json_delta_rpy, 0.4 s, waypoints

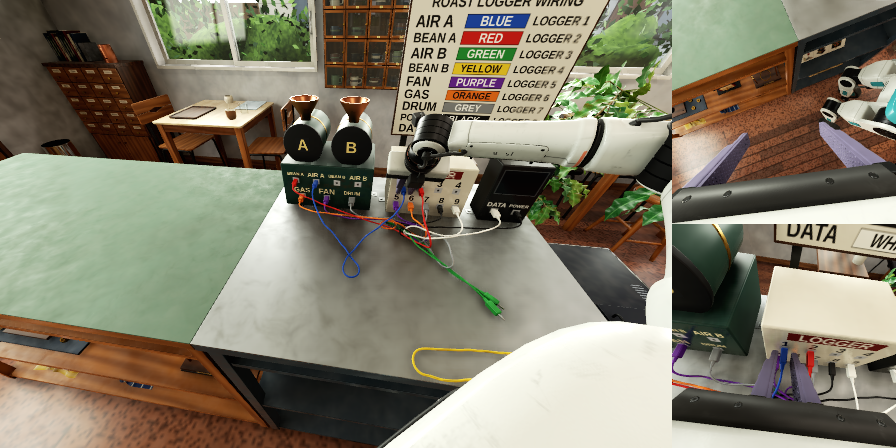R 553 -491 947, 49 -38 -79, -62 -79 0, 23. L 327 392 1021, 16 -20 -97, -77 -64 0, 128. Base. Head -29 40. Camera 144 -41 1302, 67 -37 -64, -49 -87 0

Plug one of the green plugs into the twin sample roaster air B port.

{"right": {"position": {"x": -30.2, "y": 18.1, "z": 27.0}, "rotation": {"roll": 1.0, "pitch": 1.6, "yaw": 6.3}}, "left": {"position": {"x": 22.2, "y": -42.2, "z": -2.6}, "rotation": {"roll": -2.4, "pitch": -2.0, "yaw": -10.1}}}
